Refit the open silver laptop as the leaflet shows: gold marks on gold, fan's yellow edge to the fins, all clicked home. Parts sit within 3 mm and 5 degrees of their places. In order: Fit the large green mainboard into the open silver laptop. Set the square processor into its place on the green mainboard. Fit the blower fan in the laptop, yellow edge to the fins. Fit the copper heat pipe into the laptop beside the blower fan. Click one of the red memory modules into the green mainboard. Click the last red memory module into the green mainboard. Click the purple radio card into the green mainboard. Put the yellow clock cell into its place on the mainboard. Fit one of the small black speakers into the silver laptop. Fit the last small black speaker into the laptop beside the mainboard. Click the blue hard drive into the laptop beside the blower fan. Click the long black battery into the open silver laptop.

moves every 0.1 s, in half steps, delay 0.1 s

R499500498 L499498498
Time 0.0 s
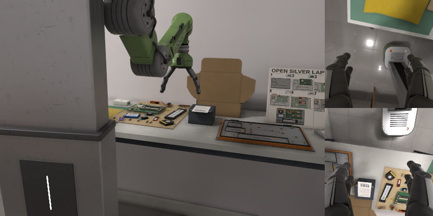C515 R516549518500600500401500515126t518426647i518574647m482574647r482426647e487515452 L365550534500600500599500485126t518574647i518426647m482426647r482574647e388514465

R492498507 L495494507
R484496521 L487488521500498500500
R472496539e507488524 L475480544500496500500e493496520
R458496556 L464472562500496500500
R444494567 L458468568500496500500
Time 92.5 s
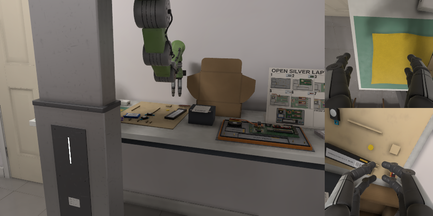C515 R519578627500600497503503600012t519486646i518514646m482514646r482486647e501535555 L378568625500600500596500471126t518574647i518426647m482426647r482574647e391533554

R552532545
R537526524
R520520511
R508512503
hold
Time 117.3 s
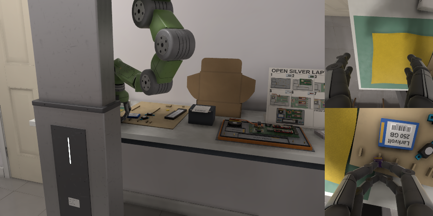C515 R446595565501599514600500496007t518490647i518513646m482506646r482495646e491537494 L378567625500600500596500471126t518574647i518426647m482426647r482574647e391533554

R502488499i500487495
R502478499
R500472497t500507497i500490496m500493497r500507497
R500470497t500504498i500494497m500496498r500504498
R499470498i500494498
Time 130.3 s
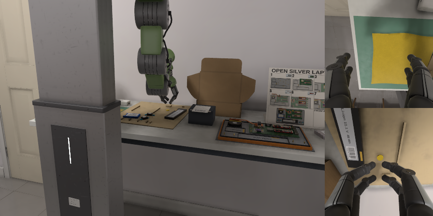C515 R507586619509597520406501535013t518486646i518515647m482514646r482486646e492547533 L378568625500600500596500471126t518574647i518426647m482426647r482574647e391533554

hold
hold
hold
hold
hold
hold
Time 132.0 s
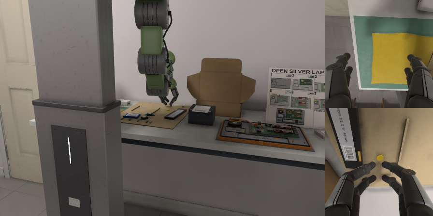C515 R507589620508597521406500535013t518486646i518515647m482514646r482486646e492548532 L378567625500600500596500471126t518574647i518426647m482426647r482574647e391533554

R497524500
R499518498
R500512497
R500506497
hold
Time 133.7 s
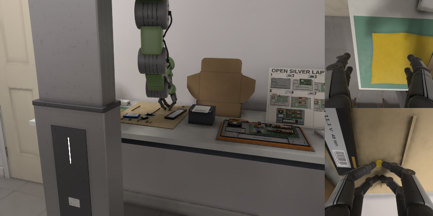C515 R507595620508597521406500535009t518488646i518513646m482507646r482494646e492549532 L378567625500600500596500471126t518574647i518426647m482426647r482574647e391533554

R500498497t500504499i500493498m500492497r500508496
R500496497t500505498i500493497m500491496r500510495
R500488497i500492497m500489496r500511495
R499480498t500507497i500490496m500488495r500512494
R499474498t500504499i500494498m500492497r500508497
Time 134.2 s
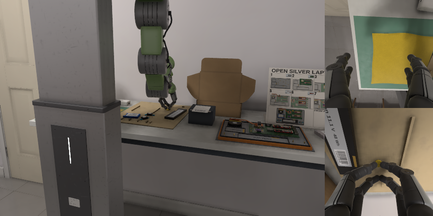C515 R507594620508597521406500535005t518490645i518511645m482507646r482495646e492549532 L378568625500600500596500471126t518574647i518426647m482426647r482574647e391533554

R502472499t500501499i500498499m500496498r500505498
R502470499
R502472499
R502480499
R500488497t500502500
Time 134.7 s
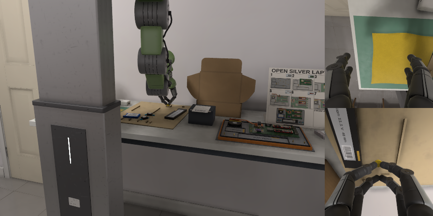C515 R507587620508597521406500535005t518489645i518510645m482507646r482495646e492547533 L378568625500600500596500471126t518574647i518426647m482426647r482574647e391533554

hold
hold
R500498500
hold
hold
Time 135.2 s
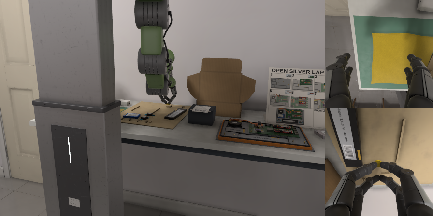C515 R507586620508597521406500535005t518490646i518510645m482507646r482495646e492547533 L378567625500600500596500471126t518574647i518426647m482426647r482574647e391533554

hold
R502478487500504500500
R506458476500510500500
R513440451501518502500i500497499m500494498
R525434425500526500500t500503499i500496499m500493497r500507497
R553442412500534500500t500504498i500494498m500492496r500508496
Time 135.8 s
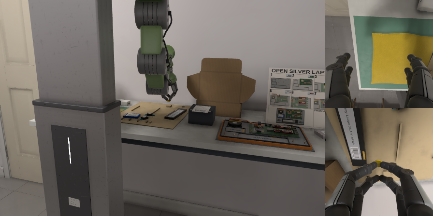C515 R508578615509597521409500541005t518490646i518510645m482507646r482495646e492546531 L378568625500600500596500471126t518574647i518426647m482426647r482574647e391533554

R579456411500542500500t500505498i500493497m500491496r500510495
R601474418498548501500t500506497i500492496m500489495r500511494
R613486426497552500500i500490496m500488495r500512494
R623496434497554500500
R624500438499556498500
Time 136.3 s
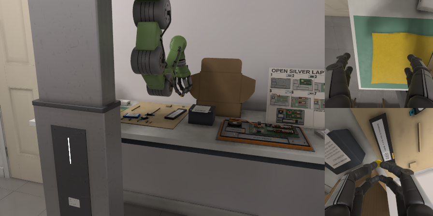C515 R525568595515597518427499569004t519490646i518510645m482507646r482495646e495545520 L378567625500600500596500471126t518574647i518426647m482426647r482574647e391533554

R624502438499558498500t500507497
R625504437499558498500i500491496
R625506437499558498500
R625510437497558497500
R622514437499554496500
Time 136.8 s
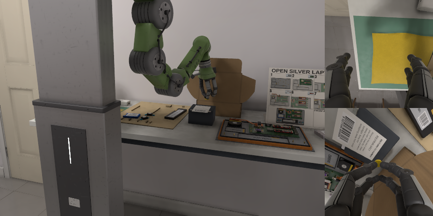C515 R560569577522597506474499597004t519490646i518510645m482506646r482495646e505544520 L378567625500600500596500471126t518574647i518426647m482426647r482574647e391533554

R623516434500550497500
R620518434500546497500
R620520431499542498500
R617522431499536498500
R617524431500528497500
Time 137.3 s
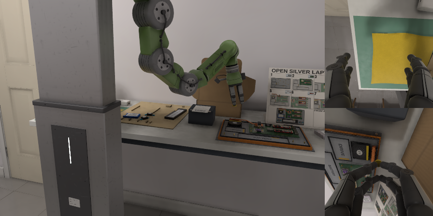C515 R592574561523597496518500598004t519490646i518510645m482506646r482495646e520544522 L378567625500600500596500471126t518574647i518426647m482426647r482574647e391533554

R610526434500516497500
R600528438
R580528449
R561528461
R537526476
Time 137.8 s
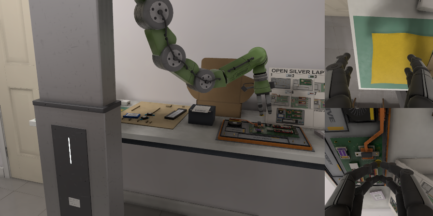C515 R618581544522597492531501595004t519490646i518510645m482506646r482495646e536539520 L378567625500600500596500471126t518574647i518426647m482426647r482574647e391533554

R518522487
hold
R500502497t500504499i500495498m500492497r500508497
Rt500501499i500498499m500496498r500504498
hold
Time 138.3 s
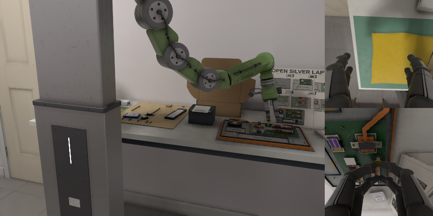C515 R624586541523597492531500595004t519490646i518510645m482506646r482495646e539538519 L378567625500600500596500471126t518574647i518426647m482426647r482574647e391533554

Rr500505498
hold
hold
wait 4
R494496500
hold
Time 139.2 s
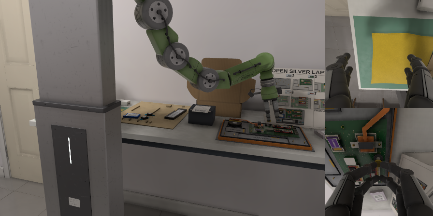C515 R624586541523597493531500595005t519489645i518510645m482507646r482494646e539538518 L378567625500600500596500471126t518574647i518426647m482426647r482574647e391533554

hold
hold
R497504500
R496510501
R496514501
R497512500
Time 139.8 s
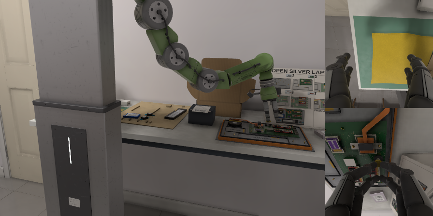C515 R623587541523597492531500595005t519489645i518510645m482507646r482494646e538539518 L378567625500600500596500471126t518574647i518426647m482426647r482574647e391533554

R499510498
R497510497
R497508497
R499504498
hold
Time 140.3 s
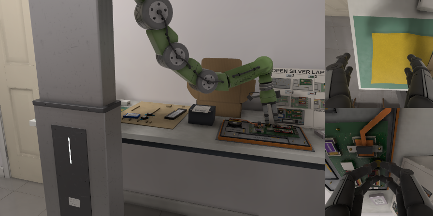C515 R623590541523597492531500595005t519490645i518510645m482507646r482494646e538540518 L378567625500600500596500471126t518574647i518426647m482426647r482574647e391533554

hold
Rt500502500m500495498
hold
Ri500497499m500494498
Rr500506497
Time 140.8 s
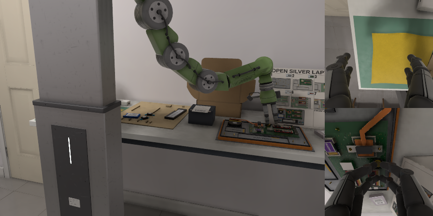C515 R623590541523597493531500595004t519490646i518510645m482507646r482494646e538540518 L378567625500600500596500471126t518574647i518426647m482426647r482574647e391533554

hold
hold
R497498500t500501499i500498499m500496498r500504498
R497496500t500498500i500502500m500502499r500498499
R499494498t500494500i500506501m500508500r500490500
R499492498t500493501i500508502m500510501r500488501
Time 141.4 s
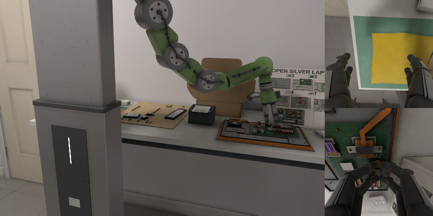C515 R623590542523597493531500595006t519489646i518511645m482508646r482493646e538540518 L378567625500600500596500471126t518574647i518426647m482426647r482574647e391533554

R499490498i500506501m500509501
R497486500
R490476504502498499500
R475466511502496499500
R448464529500490500500
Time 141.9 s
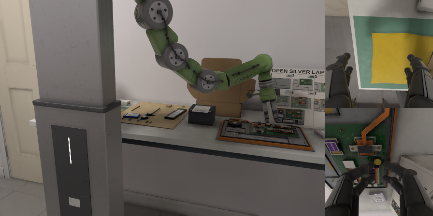C515 R623587542523597493530500595019t519483646i518517646m482517647r482483647e537540518 L378567625500600500596500471126t518574647i518426647m482426647r482574647e391533554

R422466544498482501500
R401470557498474501500
R392470562500468500500
R388472563500464500500
R388474563500460503500
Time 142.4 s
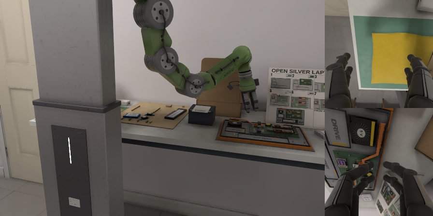C515 R600578556525597498509499600019t519482646i518518646m482518647r482482647e524545520 L378567625500600500596500471126t518574647i518426647m482426647r482574647e391533554

R388478563500456503500
R386480561500454503500e446500499
R385484560498452501500e449498496
R384486558498452501500
R381492555500450503500
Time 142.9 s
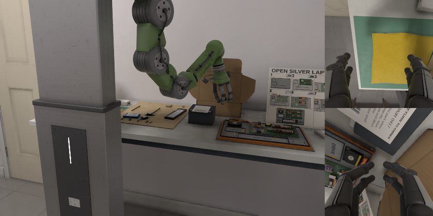C515 R570573573524597507469501595019t519482646i518518646m482518647r482482647e509547519 L378567625500600500596500471126t518574647i518426647m482426647r482574647e391533554

R381496552500450503500
R380500548500450503500
R379504546500450503500
R378512542500450503500
R378516539500450503500
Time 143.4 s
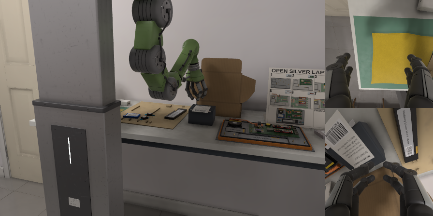C515 R539572586518597516431501573019t519482646i518518646m482518647r482482647e498548517 L378567625500600500596500471126t518574647i518426647m482426647r482574647e391533554

R376520533500452503500
R377522532501456502500
R375524529501458502500
R376524525500462503500
R381524515500466503500
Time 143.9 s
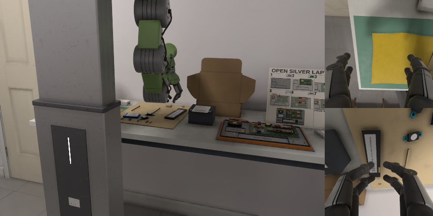C515 R507578596510597521408501540019t519482646i518518646m482518647r482482647e490551514 L378567625500600500596500471126t518574647i518426647m482426647r482574647e391533554

R390524505500472503500
R407522493501480502500
R430518486501486502500
R457518487
R479518491
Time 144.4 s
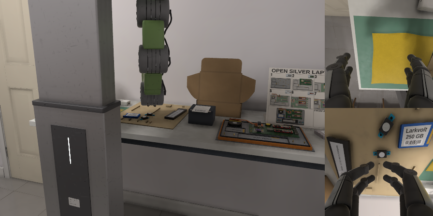C515 R483584596506597522402501521019t519482646i518518646m482518647r482482647e486553512 L378568625500600500596500471126t518574647i518426647m482426647r482574647e391533554

hold
hold
R502500499500498500500
hold
hold
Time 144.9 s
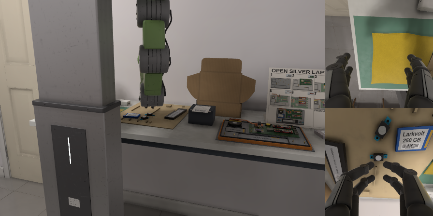C515 R481586596505597522402500521019t519482646i518518646m482518647r482482647e486553511 L378568625500600500596500471126t518574647i518426647m482426647r482574647e391533554

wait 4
R503500497
hold
hold
hold
R502514499
R502528499
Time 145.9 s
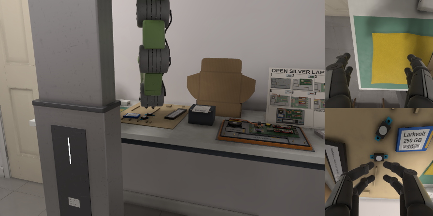C515 R482586595505597522402500520019t519482646i518518646m482518647r482482647e486554510 L378567625500600500596500471126t518574647i518426647m482426647r482574647e391533554

R502530499
R500524497501500502500
R500518497
R500512497
hold
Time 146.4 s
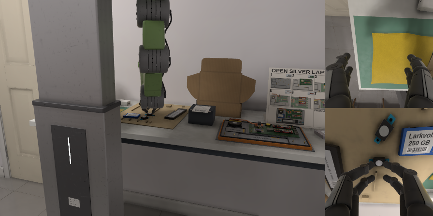C515 R482592596504597522402500520019t519482646i518518646m482518647r482482647e487555509 L378568625500600500596500471126t518574647i518426647m482426647r482574647e391533554

hold
hold
hold
Ri500501501
Rt500501500i500500501m500499500r500501500
Rt500505500i500496500m500495500r500505500
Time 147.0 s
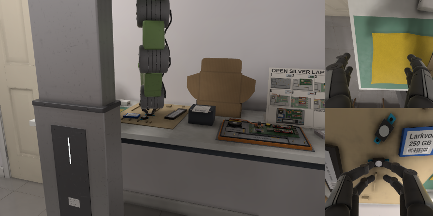C515 R482593596504597522402500520019t519482647i518518646m482518647r482482647e487555508 L378568625500600500596500471126t518574647i518426647m482426647r482574647e391533554

Ri500495500
R502500499t500505500i500495500m500495500r500505500
Rt500506500i500494500m500495500r500506500
Rt500505500i500494500m500495500r500505500
Rt500500499i500498500m500495500r500506500
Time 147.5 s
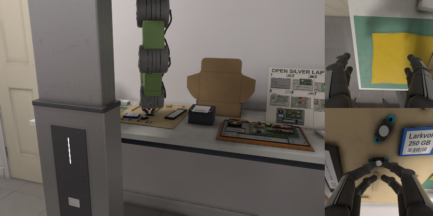C515 R482593596504597522402500520012t519487647i518516648m482511647r482489647e487555509 L378567625500600500596500471126t518574647i518426647m482426647r482574647e391533554

Rt500500499i500498499m500495500r500506500
Rm500495500
Rt500506498i500491497m500496498r500505497
Rt500511497i500485495m500490495r500510494
Rt500515494i500480491m500485491r500515491
Rt500514494
R502502499i500479491
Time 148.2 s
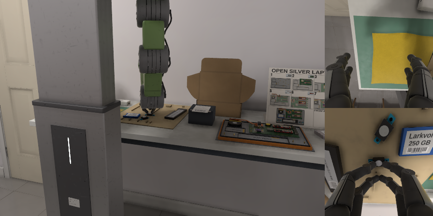C515 R482593596504597522402500520012t519487647i518516647m482506646r482495646e487555509 L378567625500600500596500471126t518574647i518426647m482426647r482574647e391533554

R500498497
R500492497
R502484499t500511495i500483493m500490495r500510495
R502476499t500508497i500488496m500495498r500505498
R500470497t500507497
R500468497
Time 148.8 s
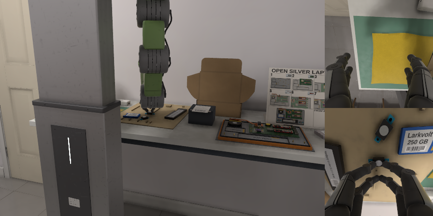C515 R482590596504597522402500520012t519487647i518516648m482506646r482495646e486555509 L378568625500600500596500471126t518574647i518426647m482426647r482574647e391533554

R500470500
R500478500
R502486499
hold
hold
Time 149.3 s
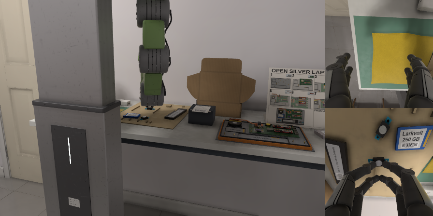C515 R482584596504597522402500521012t519487647i518515648m482507646r482494646e486553511 L378568625500600500596500471126t518574647i518426647m482426647r482574647e391533554

hold
R516484500
R537466500500502500500
R568456499
R592454500
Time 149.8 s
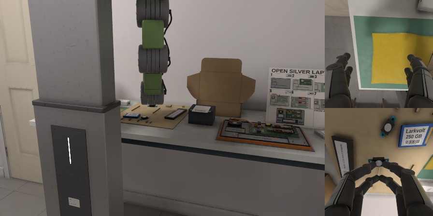C515 R487579596504597522402500521012t519487647i518515648m482507646r482494646e487552512 L378568625500600500596500471126t518574647i518426647m482426647r482574647e391533554

R613452500
R623452499499502498500t500509497i500487495m500493497r500507497
R631458493497504500500t500508498i500489496m500495498r500505498
R632464484t500509497i500487495m500493497r500507497
R631472471499504498500t500510496i500485494m500491496r500509496
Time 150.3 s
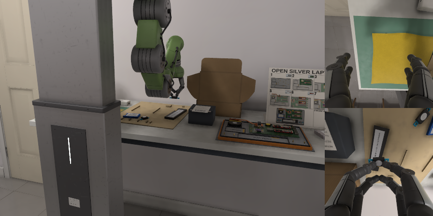C515 R518568595504598521403499523012t519487648i518515648m482507646r482494646e493546518 L378567625500600500596500471126t518574647i518426647m482426647r482574647e391533554

R630480461t500511495i500483493m500490495r500510495
R628488450500504497500t500512494i500482492m500488494r500512494
R623496441t500513494i500480491m500487493r500513493
R619502429499504498500t500514494i500479491m500486493r500514493
R611508423
